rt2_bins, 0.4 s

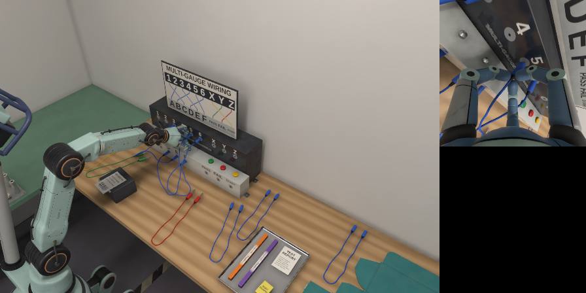R 700 -23 151, 79 0 -61, 30 -87 40, 11, tips 0 -13 132, 12 7 133, -11 7 133. Base. Camera -168 -976 1186, 58 50 -65, 64 -77 -3

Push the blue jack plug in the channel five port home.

0 128 128 128 128 128 128 246 128 132 129 129 128 127 130 127 128 128 128 128
